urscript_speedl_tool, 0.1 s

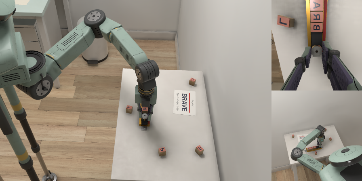R 43 991 812, 0 100 0, 100 0 -5, 23. Base. Camera 1052, 0 72 69, 100 0 0

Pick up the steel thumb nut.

speedl(in_tool([-0.003, 0.001, 0.007, 0.00, 0.00, 0.00]), a=5)
rq_move(215)
set_base([0.000, 0.000, 0.00])
